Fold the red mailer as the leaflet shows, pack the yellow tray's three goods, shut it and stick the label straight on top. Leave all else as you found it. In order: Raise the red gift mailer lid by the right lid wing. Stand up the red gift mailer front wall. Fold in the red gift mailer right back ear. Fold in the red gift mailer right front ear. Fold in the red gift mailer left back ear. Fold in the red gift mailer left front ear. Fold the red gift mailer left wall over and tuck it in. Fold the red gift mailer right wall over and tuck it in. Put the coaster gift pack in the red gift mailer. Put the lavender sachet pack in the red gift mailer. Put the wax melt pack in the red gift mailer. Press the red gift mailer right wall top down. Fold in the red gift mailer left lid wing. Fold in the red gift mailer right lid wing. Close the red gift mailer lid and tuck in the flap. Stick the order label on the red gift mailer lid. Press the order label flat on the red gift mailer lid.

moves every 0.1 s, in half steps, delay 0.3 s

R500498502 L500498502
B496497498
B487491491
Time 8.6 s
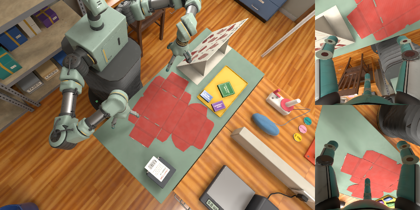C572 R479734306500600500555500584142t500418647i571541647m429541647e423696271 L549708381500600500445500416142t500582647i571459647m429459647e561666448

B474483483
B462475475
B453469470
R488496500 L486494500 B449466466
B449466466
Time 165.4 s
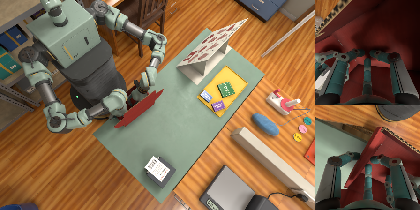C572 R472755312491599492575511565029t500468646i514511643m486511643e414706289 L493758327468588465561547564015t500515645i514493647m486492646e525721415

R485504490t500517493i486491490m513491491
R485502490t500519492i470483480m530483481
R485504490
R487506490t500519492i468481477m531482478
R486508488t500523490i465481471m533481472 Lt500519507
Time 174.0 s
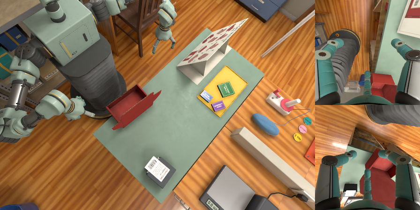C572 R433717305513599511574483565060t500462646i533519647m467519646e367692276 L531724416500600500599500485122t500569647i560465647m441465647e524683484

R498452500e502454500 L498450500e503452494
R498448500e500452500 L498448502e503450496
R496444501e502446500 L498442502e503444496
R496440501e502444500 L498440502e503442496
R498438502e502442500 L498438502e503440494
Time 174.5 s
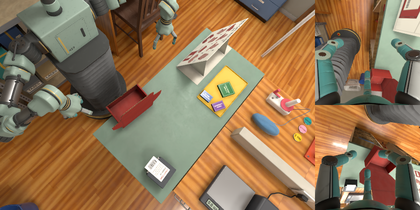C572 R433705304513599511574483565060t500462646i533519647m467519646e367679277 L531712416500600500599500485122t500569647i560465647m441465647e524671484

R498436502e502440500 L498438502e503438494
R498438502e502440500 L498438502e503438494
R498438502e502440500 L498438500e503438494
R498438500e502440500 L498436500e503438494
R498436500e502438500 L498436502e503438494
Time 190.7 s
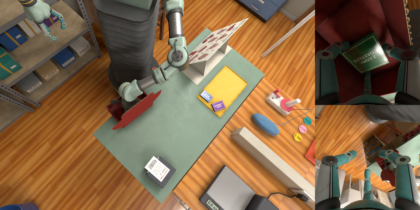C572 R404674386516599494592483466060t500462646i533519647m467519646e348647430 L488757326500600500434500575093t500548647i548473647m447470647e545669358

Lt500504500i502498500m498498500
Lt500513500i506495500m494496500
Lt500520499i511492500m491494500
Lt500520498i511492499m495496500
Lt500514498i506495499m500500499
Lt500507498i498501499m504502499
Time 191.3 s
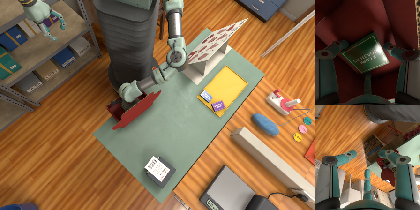C572 R404674386516599494592483466060t500462646i533519647m467519646e348648430 L488759326500600500434500575104t500554647i552471647m442467647e544671358

Lt500503499i496503500m505503500
Lt500500499
Lt500498500
Lt500497501
Lt500495501
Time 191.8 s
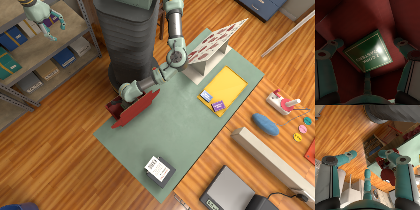C572 R404674386516599494592483466060t500462646i533519647m467519646e348648430 L488759326500600500434500575125t500574645i559466646m441466646e544671358

Lt500495501
Lt500496501
hold
hold
L504498501
hold
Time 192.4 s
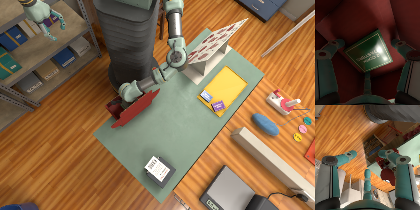C572 R404674386516599494592483466060t500462646i533519647m467519646e348648430 L488759326500600500434500575118t500568646i558467647m442467647e544671358

hold
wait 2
L499448506500498500500
L497398510500494500500t500497500i496502500m503502500
L498354516500488500500t500489500i489506500m510506500
L504354531500478500500
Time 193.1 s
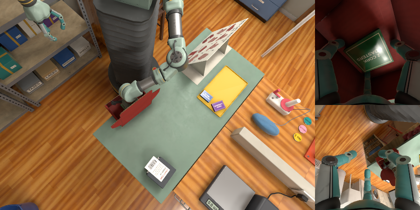C572 R404674386516599494592483466060t500462646i533519647m467519646e348648430 L488759325500600500434500575117t500567647i558467647m442467647e544670358

L526390558500456500500t500492500i489506500m510506500
L548434588500434500500t500495500i496502500m508505500
L569472609502416500500t500496500i496502500m504502500
L578490614502408500500t500494500i496502500m504502500
L587496612502406500500t500503500m503502500
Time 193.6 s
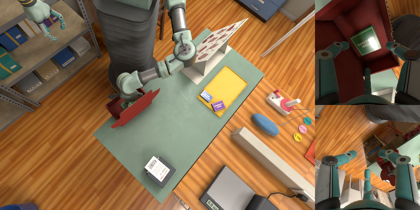C572 R404674386516599494592483466060t500462646i533519647m467519646e348647430 L489735331500600499423501564092t500555647i546474647m454473647e554655358

L592498606502406500500t500495500i488507499m512507499
L599498601500406500500t500498500i498501500m502501500
L601498597500406500500t500489499i491505499m509505498
L604498592500406500500t500499500i505497500m495497500
L603498584502406500500
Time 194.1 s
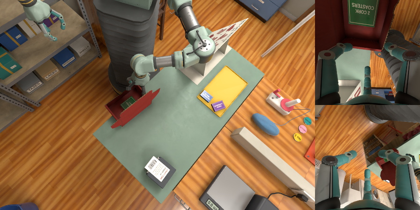C572 R404674386516599494592483466060t500462646i533519647m467519646e348648430 L506733354500600500400500505075t500551647i538478646m463479647e576658366

L604498563502406500500
L603500541502406500500t500501500
L604502509500406498500
L602502480500406498500
L602502452500406498500
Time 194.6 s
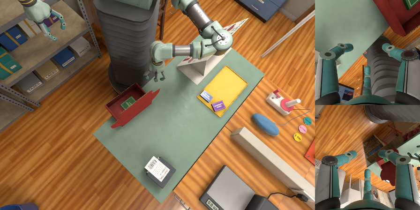C572 R404674386516599494592483466060t500462646i533519647m467519646e348648430 L524733369500600499415499447078t500548647i541476646m460477646e593661378

L601502430500406500500
L603502416500408500500
L602502410500408500500
L602502408500408500500
L602502410498406500500
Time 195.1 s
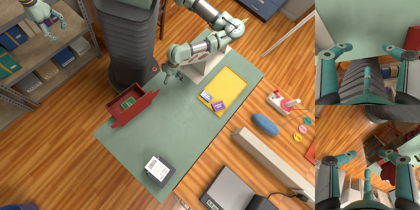C572 R404674386516599494592483466060t500462646i533519647m467519646e348648430 L548734363500600500473500404080t500548647i542476646m459476646e609660396

L605504416498406500500
L608506423498408500500
L613508433500408500500
L617510444500408498500
L621512459500406498500
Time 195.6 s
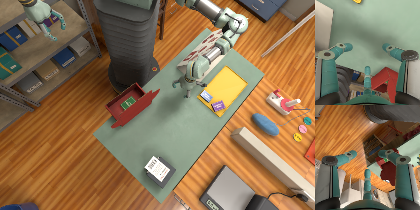C572 R404674385516599494592483466060t500462646i533519647m467519646e348648430 L569735345500600500538500408080t500548647i542476646m459476646e611660399

L626512470498406498500
L630516480498408498500
L633518489498408500500
L636520497498408500500
L637520500498408498500e494508489
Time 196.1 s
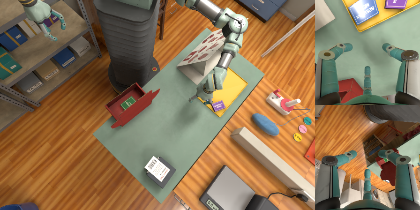C572 R404674385516599494592483466060t500462646i533519647m467519646e348648430 L594738334500600501587501451080t500548647i542476646m459476646e612661401

L637518500500406498500
L629518500500412498500
L593510501498436500500
L550504503498466498500
hold
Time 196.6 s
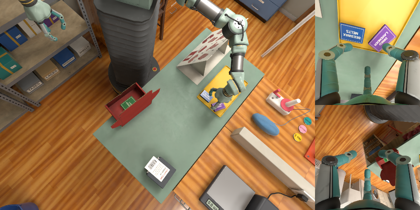C572 R404673386516599494592483466060t500462646i533519647m467519646e348647430 L619742333499600500600501508080t500548647i542476646m459476646e612662400

hold
L497496504
hold
hold
hold
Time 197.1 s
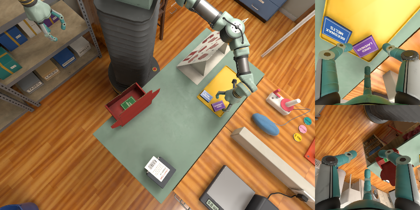C572 R404674385516599494592483466060t500462646i533519647m467519646e348647430 L631744333500600500593500536080t500548647i542476646m459476646e610664397

L496498501
hold
L493496503
hold
hold
hold
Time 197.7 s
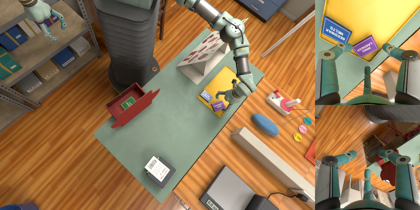C572 R404674385516599494592483466060t500462646i533519647m467519646e348647430 L631744333500600500593500536080t500548647i542476646m459476646e610664397

L496524501t500501500m499499500e491524491
L492550501
L488568500
L490562501
L496548501
